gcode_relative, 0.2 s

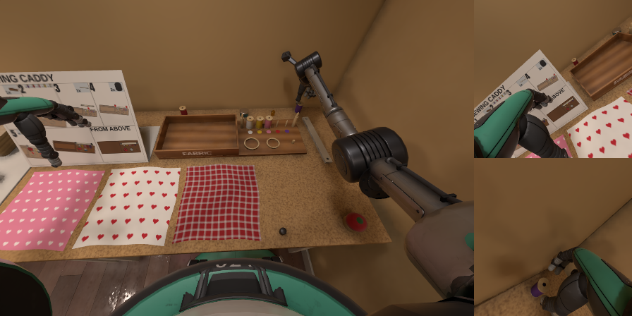R 727 -317 879, 14 0 -99, 57 -82 8, 45, tips 14 16 125, 24 77 126, 6 77 125, -10 40 66, -22 39 59. L 380 371 1020, 0 1 -100, -100 0 0, 96, tips 15 12 123, 21 -106 124, 4 -106 125, -13 -107 122, -28 -104 102. Base. Camera 125 -3 1298, 57 -2 -82, -4 -100 0

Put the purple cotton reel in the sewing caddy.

T1 G91 G1 X0.2 Y0.3 Z-0.3
